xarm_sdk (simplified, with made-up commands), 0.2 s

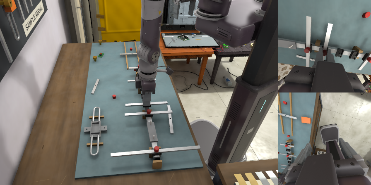R 343 66 260, 0 0 -100, 0 -100 0, 94. L 17 512 78, 0 0 -100, 90 -43 0, 15. Base. Camera -536 903 667, 66 -42 -63, -53 -85 2
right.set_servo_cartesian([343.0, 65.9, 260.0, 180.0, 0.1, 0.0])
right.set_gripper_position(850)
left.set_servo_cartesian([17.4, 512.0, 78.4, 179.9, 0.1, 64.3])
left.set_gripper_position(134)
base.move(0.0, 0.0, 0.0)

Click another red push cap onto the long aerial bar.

right.set_servo_cartesian([343.1, 67.5, 260.1, 179.9, 0.1, 0.0])
left.set_servo_cartesian([17.9, 512.3, 74.4, 179.7, 0.3, 64.3])
left.set_gripper_position(0)
base.move(0.0, 0.1, 0.0)
